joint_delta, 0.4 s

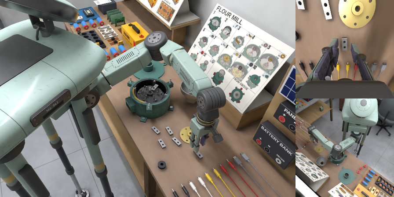R joints 26 109 85 101 70 92 -9, 323 -481 866, 0 1 -100, 87 -49 0, 30. Torso joints 551. Base. Camera -224 -598 1651, 59 38 -71, 53 -85 0

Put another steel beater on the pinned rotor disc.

R509489516502517481485500
